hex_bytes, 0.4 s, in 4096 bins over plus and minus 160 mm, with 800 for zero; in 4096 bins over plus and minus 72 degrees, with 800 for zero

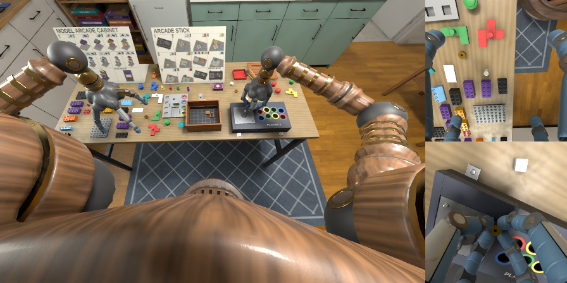R 221 651 514, -3 100 -3, 95 2 -32, 15, tips 0 -18 178, 17 -1 177, -1 17 178, -18 -1 178. L -410 552 385, 0 100 0, 69 0 -72, 195, tips 0 110 179, 110 0 179, 0 -110 179, -110 0 179. Base. Camera 1522, 0 91 41, 100 0 0

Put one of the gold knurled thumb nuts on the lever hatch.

7FD8058008038037D0E5480078E82C88D7F68328008848367637F883E800800800800800800000800800800800800800800800800800800800800800800
